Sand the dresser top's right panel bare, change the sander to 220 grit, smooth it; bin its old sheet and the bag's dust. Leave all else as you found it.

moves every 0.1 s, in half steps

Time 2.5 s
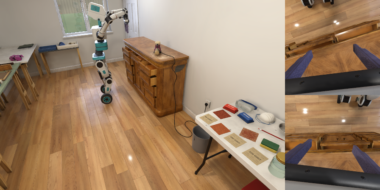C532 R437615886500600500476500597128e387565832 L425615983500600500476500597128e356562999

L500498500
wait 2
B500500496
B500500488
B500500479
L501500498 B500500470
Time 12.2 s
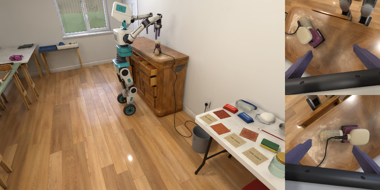C532 R546628826492599513538491592128e509570756 L527626910499587451418527551128e454579938

R503532534508560508500 L528528505462458513500
R505534530508558508500 L530526506462458513500
R505534530508558510500e510518492 L531526508462456511500
R504532532508560510500e512518493 L531526508462456511500
R506532531508560508500 L531524508460458510500e472552544
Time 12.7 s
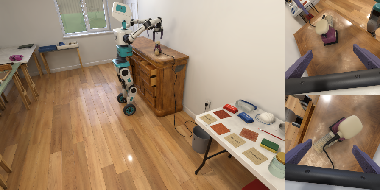C532 R547637835494597524583491556128e512575755 L536634911516564425404526502128e451591949

R506532531508560508500e508514494 L530524510460458510500e470552542
R506532531508560508500 L532526512462458513500
R506534531508560508500 L534526513462458513500
R506534531508558510500e508510502 L533526515462458511500
R507530529508554508500e508510502 L529524516464460509500
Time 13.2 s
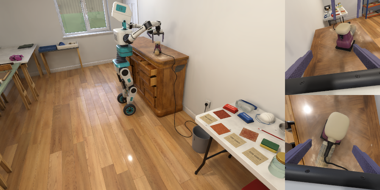C532 R549646843502595532600498501128e514577755 L545641915543538418410507457128e443604958

R506518516507534506500 L518516509478474507500
R501504504
R499500498500502500500
hold
hold
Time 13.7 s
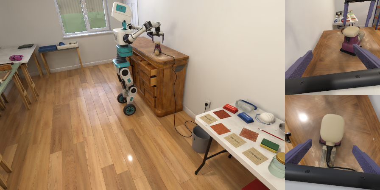C532 R549649845505594534599500485128e514577755 L547643916551531420416500446128e440607960

R495532517500500500492
R493566533500502500489
R495574534e528528528
R499564527500500500492e525534521
R502562523
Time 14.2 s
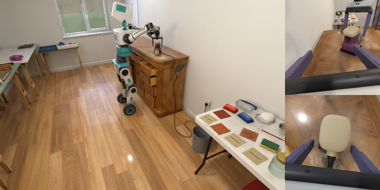C532 R548663852505594533599500485114e519582761 L547643916551531420416500446128e440607960

R505560522
R503554521
R504548518502500499497
R503536511
R500524508 L500500500
